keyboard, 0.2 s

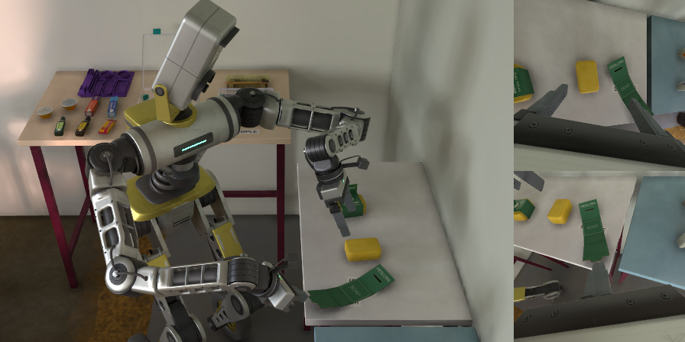R 79 1135 1010, 63 71 32, 46 0 -89, 0. L 209 1082 1219, 36 90 -24, -24 -16 -96, 110. Base. Camera 1992, -1 60 80, 100 2 0

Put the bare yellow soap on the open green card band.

L> d10 f18 w2 i3 q7
